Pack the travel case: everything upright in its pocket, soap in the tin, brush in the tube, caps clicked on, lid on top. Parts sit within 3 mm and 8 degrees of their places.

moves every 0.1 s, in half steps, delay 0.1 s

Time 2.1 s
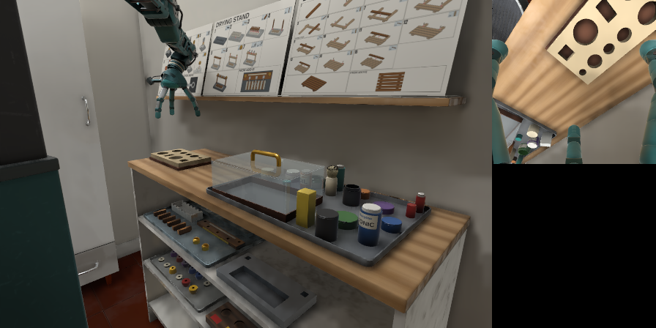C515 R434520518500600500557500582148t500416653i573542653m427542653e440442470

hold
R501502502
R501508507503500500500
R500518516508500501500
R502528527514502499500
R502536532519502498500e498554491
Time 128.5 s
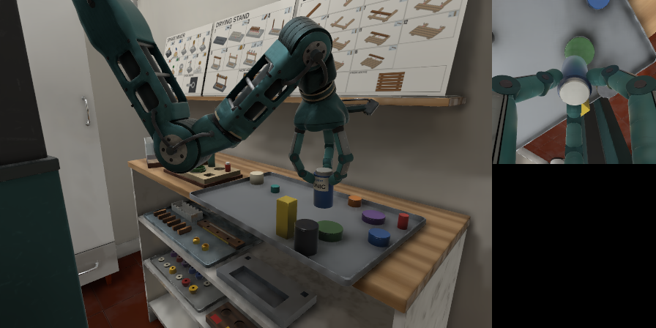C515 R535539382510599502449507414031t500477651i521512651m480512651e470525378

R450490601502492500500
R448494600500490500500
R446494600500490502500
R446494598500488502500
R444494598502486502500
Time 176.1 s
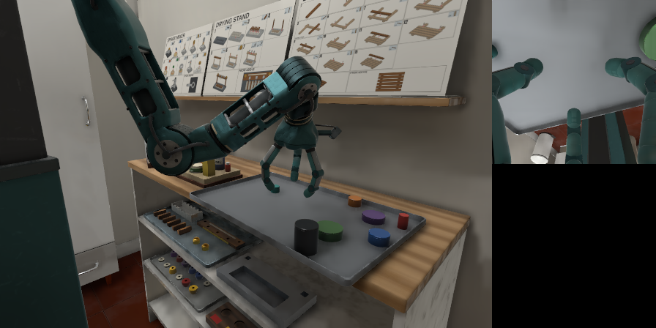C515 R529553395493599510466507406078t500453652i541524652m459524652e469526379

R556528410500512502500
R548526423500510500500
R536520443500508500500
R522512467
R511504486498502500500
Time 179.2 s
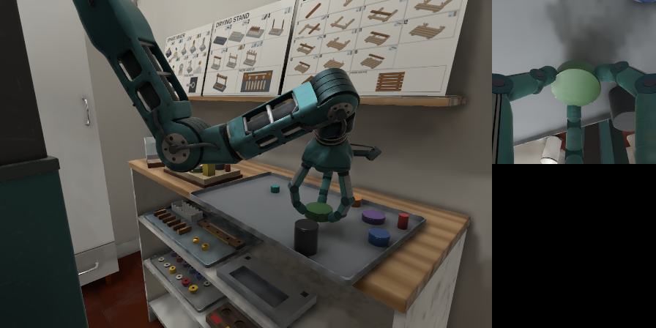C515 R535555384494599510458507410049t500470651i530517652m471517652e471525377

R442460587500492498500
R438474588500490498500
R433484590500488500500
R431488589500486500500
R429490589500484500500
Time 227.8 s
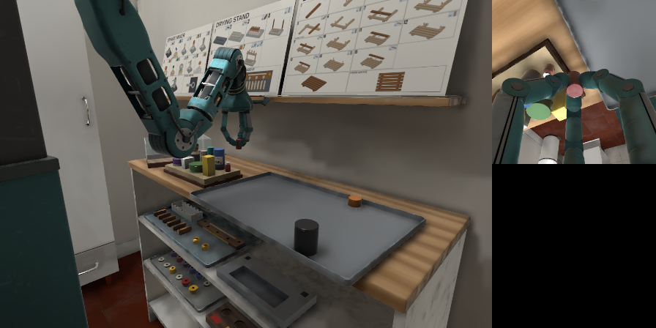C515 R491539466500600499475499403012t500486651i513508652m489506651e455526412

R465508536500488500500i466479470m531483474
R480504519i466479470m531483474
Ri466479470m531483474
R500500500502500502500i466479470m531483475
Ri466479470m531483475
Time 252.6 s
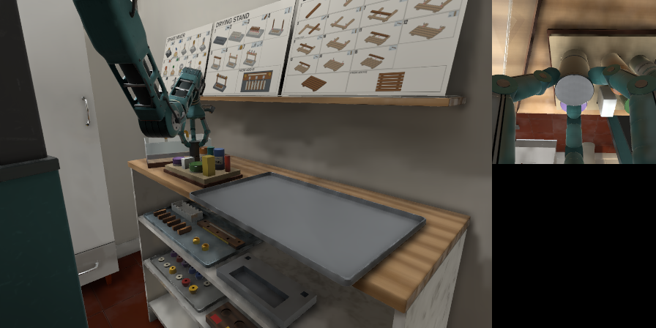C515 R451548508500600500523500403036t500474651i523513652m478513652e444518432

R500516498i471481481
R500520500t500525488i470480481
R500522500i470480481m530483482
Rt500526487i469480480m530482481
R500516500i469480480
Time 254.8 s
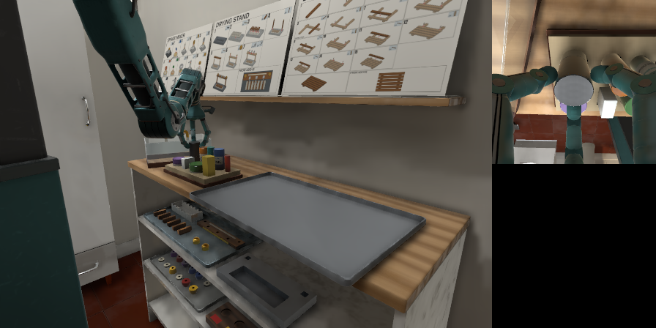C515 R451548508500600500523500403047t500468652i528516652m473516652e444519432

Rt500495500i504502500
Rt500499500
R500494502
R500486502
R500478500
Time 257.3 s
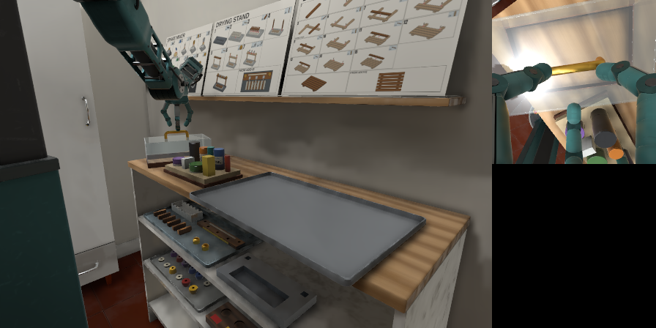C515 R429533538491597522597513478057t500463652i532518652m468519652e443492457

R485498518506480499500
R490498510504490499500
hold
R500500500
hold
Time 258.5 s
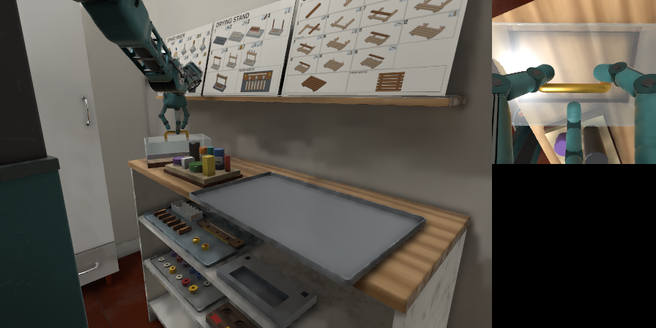C515 R427539541490597524598513488050t500467652i528516652m471517652e443489459

R500520500i496498500m503498500
Rt500504500i496498500m503498500
R500504500i496498501m503498501
Rt500504501i496498501m503498501
Rt500503501i496498500m503498501
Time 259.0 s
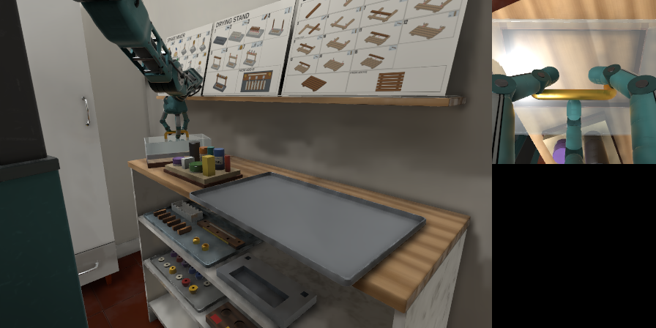C515 R427542541490597524598513487038t500473652i523513653m476514652e443489459

Rt500504500i495497499m504498500
Rt500505500i495497499m504498500
Rt500505500i495497500m504498500
Rt500505500i496498500m504498500
Rt500505500i496498500m504498500
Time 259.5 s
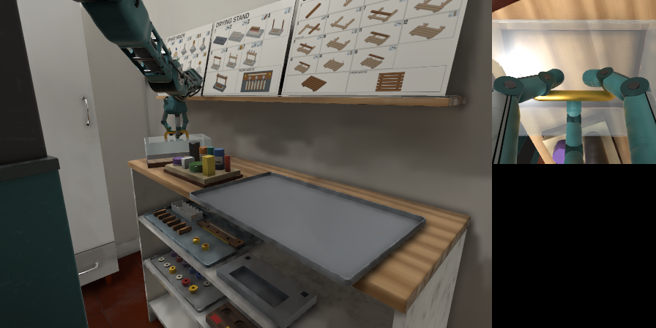C515 R427542541490597524598513487024t500480653i516509652m481511652e443489459

Rt500505500i496497500m504498500
Rt500505500i496498500m504498500
Rt500505500i496498500m504498500
Rt500505500i496497500m504498500
Rt500505500i496497500m504498500
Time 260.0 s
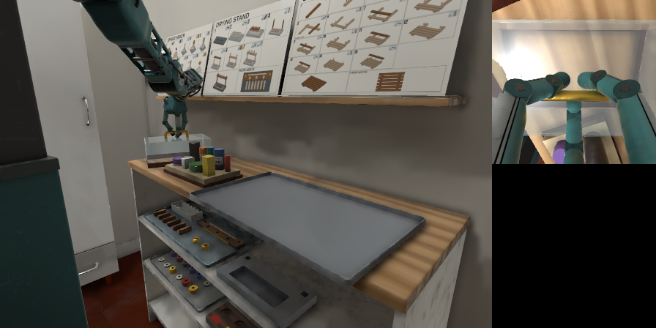C515 R427542541490597524598513487011t500487653i511506653m487508652e443489459

Rt500505500i495497500m504498500
Rt500506500i495497500m504498500
Rt500506499m504498500
R502496498m505497500
R504478499498504498500t500513492i485492490m513492491
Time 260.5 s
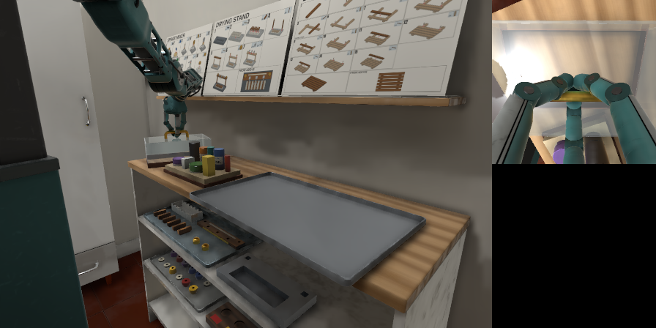C515 R426542541490597524598513487001t500492654i507504654m491505653e443489459

R506454499498510498500t500522485i473485478m525485480
R510420500498518498500t500524484i471483475m528484476
R516398491499524496500t500526482i469482472m529483474
R524392478499530496500t500528480i467481468m531482471
R533402463496536497500t500529479i466480466m532482470
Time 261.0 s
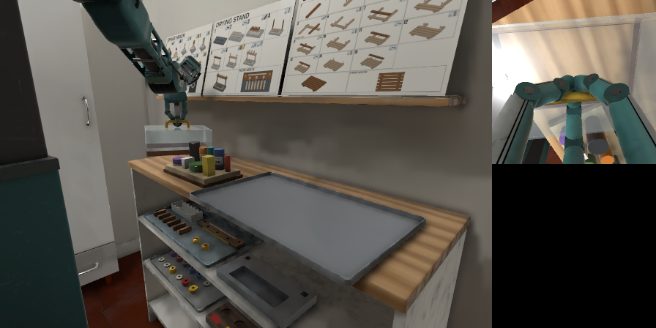C515 R430526540496597523596510473000t500494652i505503652m493504651e442491458

R541422452496540499500
R542442445498542500500m532482470
R544464437500542500500
R543478430500540500500
R543488428500540502500
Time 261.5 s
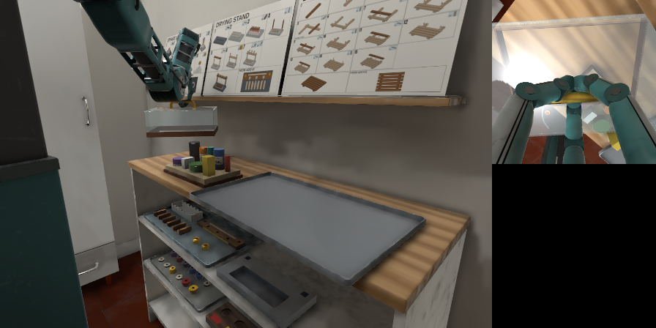C515 R440510526505597522580510441000t500494652i505503652m493504651e445500452

R543496426500540502500
R544502424502542500500
R542506422502540498500
R542506422502540498500
R543508420502540498500
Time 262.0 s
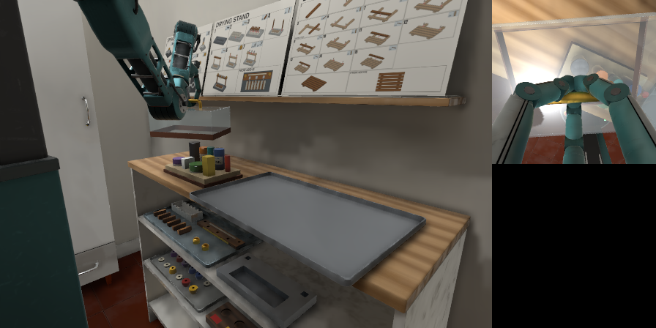C515 R451510507511597522555512417000t500494652i505503652m493504651e447511441

R540506422502540498500
R540504424503536496500
R532502437501528496500
R522502455501520496500
R512500478
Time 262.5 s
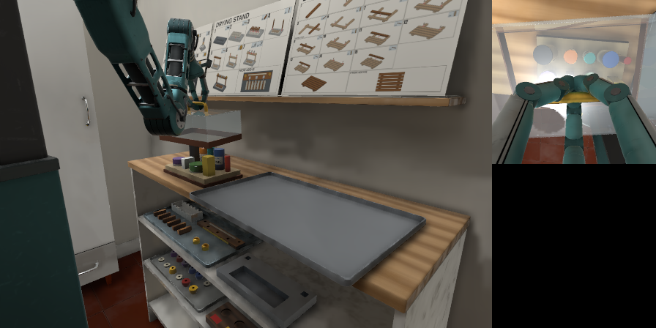C515 R461512489519596520528514405000t500494652i505503652m494504651e447518431

R503498492
hold
hold
R498500500495508503500
R498506500492514509500
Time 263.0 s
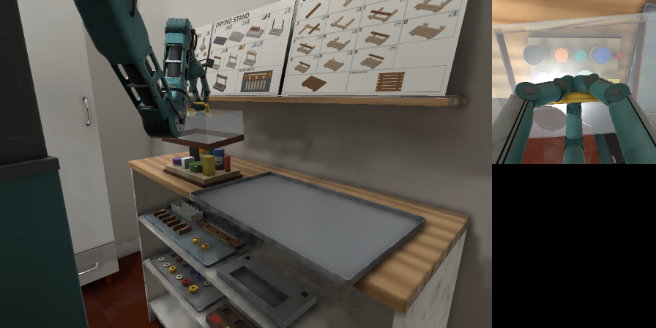C515 R462512487520596519525514404000t500494652i505503652m494504651e447518432

R498526500495512507500
R498548500
R498560498
R502560498
R513558498499500506500
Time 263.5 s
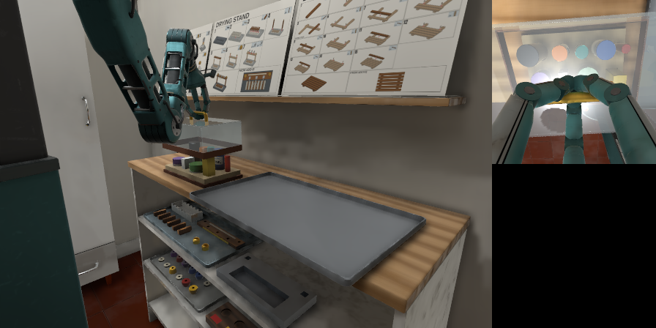C515 R461523487518597514518511402000t500494652i505503652m494504651e445523424

R520554502498500512500
R520540502498500512500
R514524500499500508500
R506512499
R500508500
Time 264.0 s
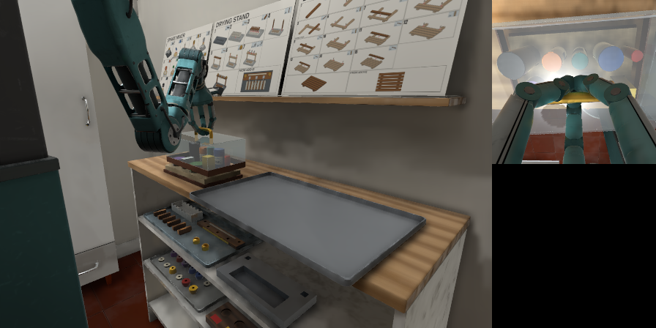C515 R465534488510599513517511402000t500494652i505503652m494504651e446526418

R494502499
R488498498
R486496500
R486498500
R488500498502500498500
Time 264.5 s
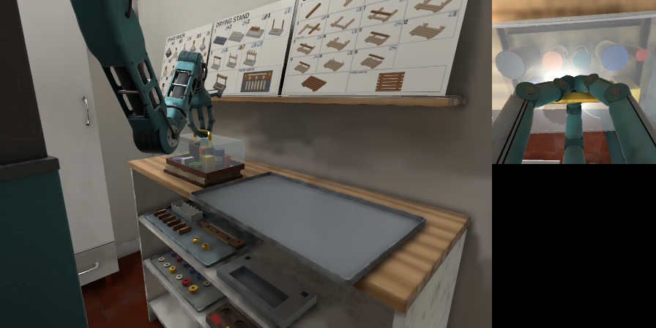C515 R463535488511599513517511402000t500494652i505503652m494504651e445526418

R490502498503498496500
R491504496501498494500
R491504496501500492500
R494508497501500492500
R500510498501500492500
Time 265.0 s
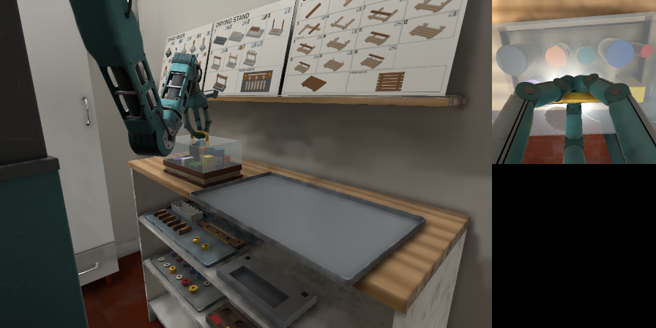C515 R461537487515598514518511402000t500494652i505503652m494504651e442528415

R502510498
R502510498
R502508498
R502506498
hold
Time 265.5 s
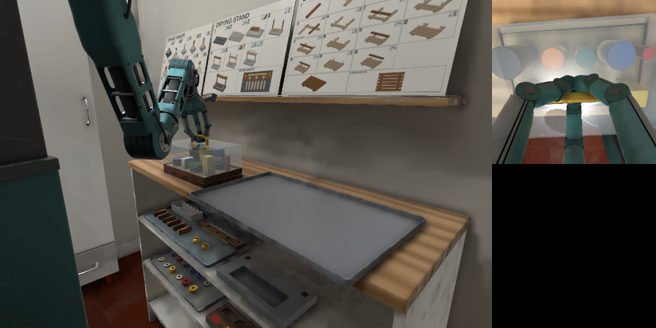C515 R461540487518597515518511402000t500494652i505503652m494504651e442528412

hold
hold
R500502500t500515491i482490486m517490488
Rt500499500i501501500m498501501
Rt500493500i506504500m493504501
Rt500488500i510506500m489506501
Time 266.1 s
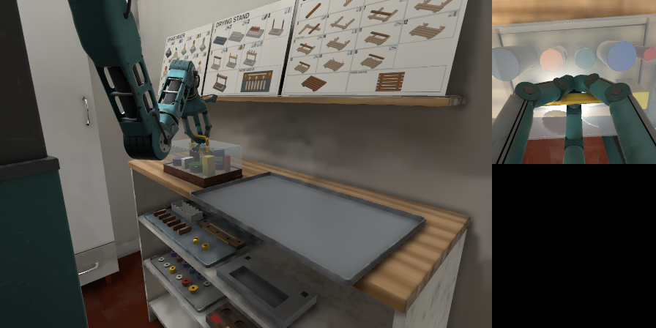C515 R461540487518597515518512402000t500492653i507504653m492504652e442528412

Rt500485500i514508500m485508501
Rt500483500i516509500m480512500
Rt500482500i517510500m474515500
Rt500482500i517510500m469518499
Rt500482500i517510500m466520499
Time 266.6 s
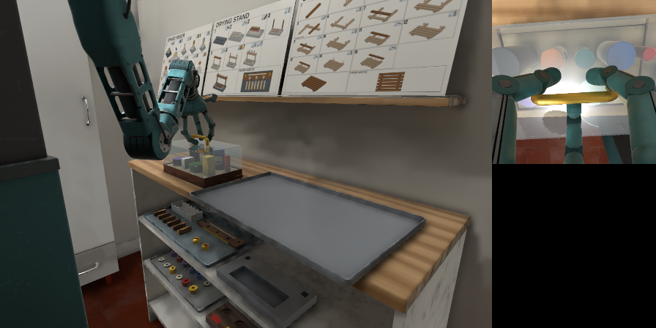C515 R461540487518597515518512402044t500469652i526515652m474515649e442528413

Rt500482500i517510500m464521498
R498508498t500487500m466520497
Rt500492500m470517498
Rm475515499
Rm480512500
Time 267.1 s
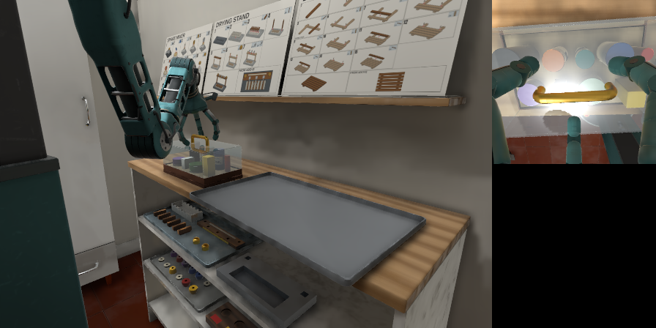C515 R462538487517597515518512402095t500447653i545526652m446531647e442528414

Rm483510501
Rm485508501
Rm487507502
Rm488507502
Rm490506502
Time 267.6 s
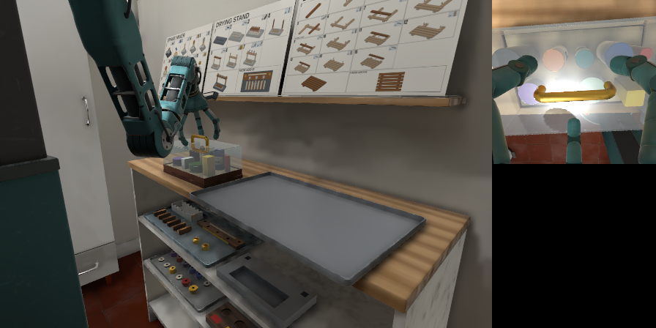C515 R462538487516598514518511402096t500447653i545526652m445532650e443527415

Rm490506502
Rm491505502
Rm492505501
R498522498m493504501
R498516500m494504501
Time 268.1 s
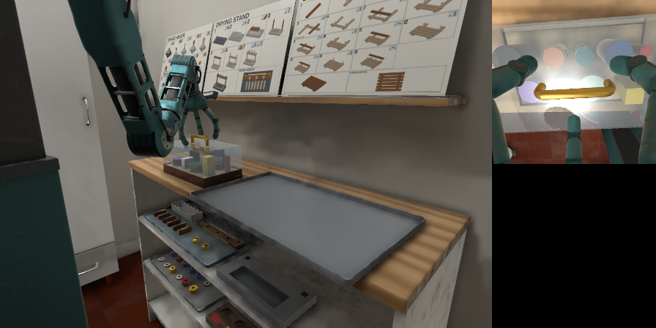C515 R461537487515598514518511402095t500447653i545526652m447531653e443527415

R498506500m494503501
R500496500m495503501
R506490489505502497500m496502500
R517488471504508503500m499500499
R534488447503514509500m507496499
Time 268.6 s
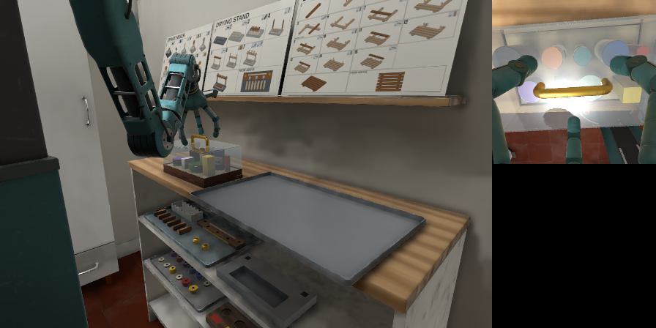C515 R463536485516598514516512402098t500447653i545526652m444533654e443528414

R551490428500520514500m510494499
R558496411499526516500
R558502405497526516500m505497499
R552510402497526516500
R548518399495526515500
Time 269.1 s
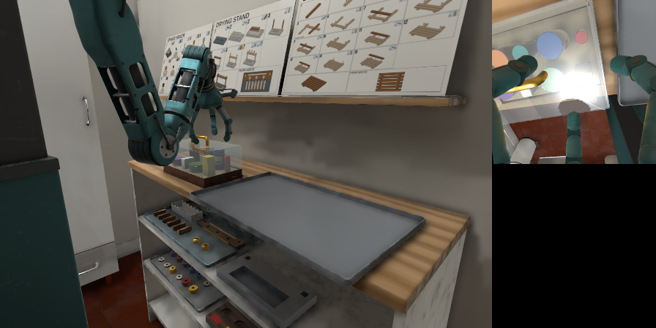C515 R476535462505599512493512401090t500447653i545526652m454527652e447530403

R542524398495526515500
R540528397496526513500
R536532399494526511500
R530536398494526509500
R524538397493524507500
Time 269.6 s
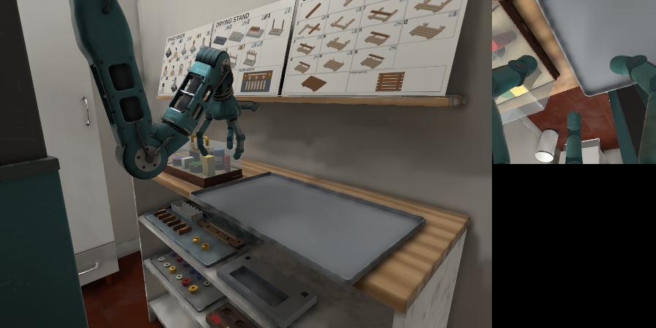C515 R486542436495599509469507405090t500447653i545526652m454527652e443533389

R519540394493526507500
R515540395493526505500
R511538394491526503500
R505536393492526501500
R499536390492528499500
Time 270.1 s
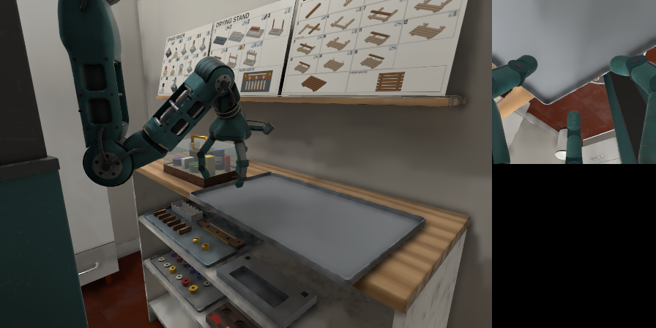C515 R489552408493600506448501415090t500447653i545526652m454527652e430533384

R493534389492528497500
R489532390491528496500
R486532394491528494500
R485530400491526494500
R485524414493522495500
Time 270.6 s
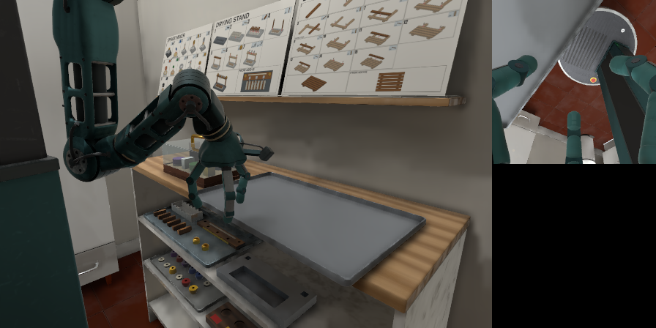C515 R486560381497600503428500431090t500447653i545526652m454527652e421532391

R487518435495516495500
R493512460494510497500
hold
R501502494
R500500498
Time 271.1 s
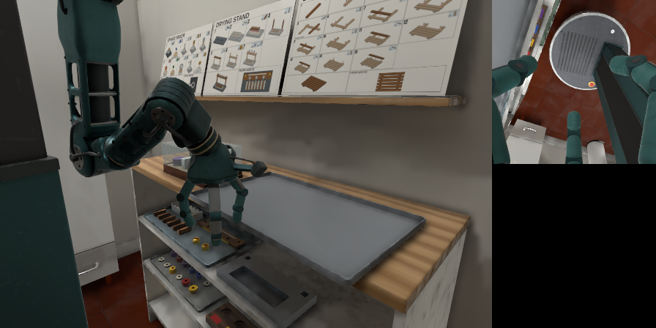C515 R484563371500600500422500437090t500447653i545526652m454527652e421532394

hold
R502506500
R504518501500498500500
R504526503
R504524503
R505516505
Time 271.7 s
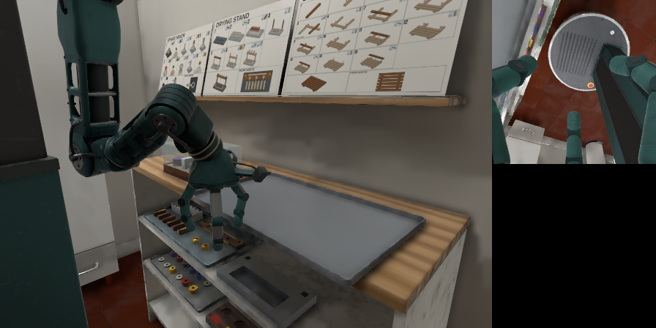C515 R485567371500600500423500436090t500447653i545526652m454527652e420531394

R510506510
R519500518
R532500526
R539500531
R543500534t500498500
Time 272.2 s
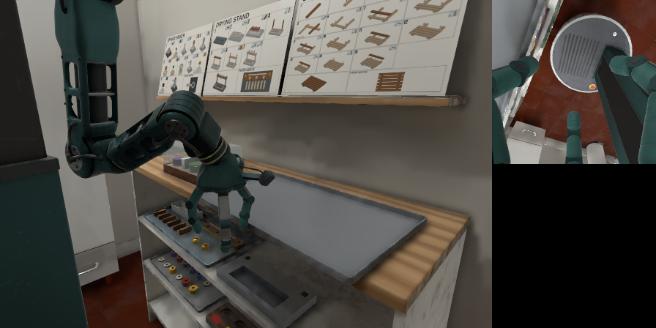C515 R490568376500600500423500436089t500448652i545526652m454527652e421532391

R537500531
R530500526t500497500
R516500513
R502498502t500497500
R489490492
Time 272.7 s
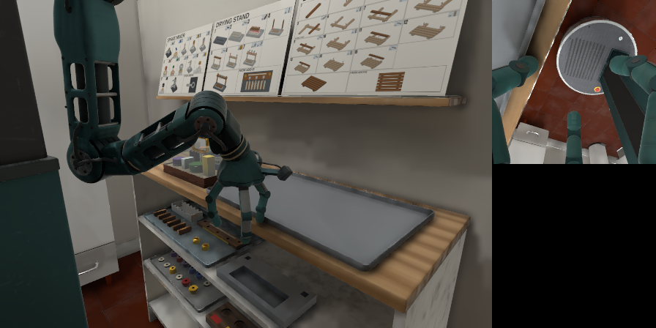C515 R497568381500600500423499436089t500447652i545526652m454527652e424533388

R482478485t500499500
R479458482t500501500
R477440480
R480436484
R488446490
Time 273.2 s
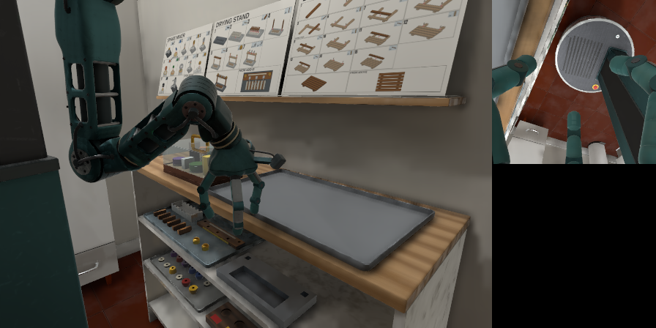C515 R492558377501600500423500436090t500446652i545526652m454527652e426533388

R493466495
hold
R500498500
R500500500
hold
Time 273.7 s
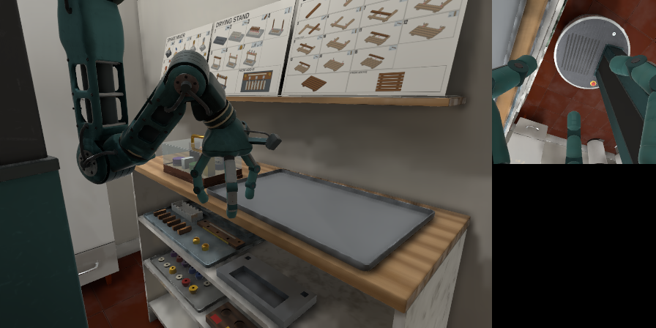C515 R491552376500600500423500436090t500446652i545526652m454527652e429533387

hold
hold
hold
hold
hold
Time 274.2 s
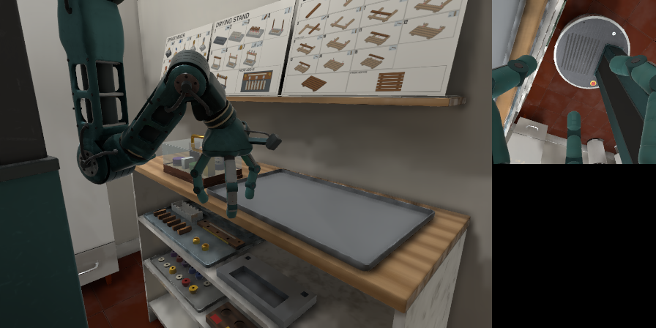C515 R491552376500600500423500436090t500446652i545526652m454527652e429533387

hold
hold
hold
hold
hold
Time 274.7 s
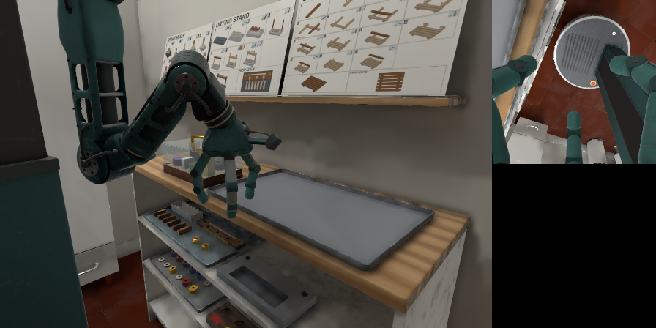C515 R491552376500600500423500436090t500446652i545526652m454527652e429533387

done
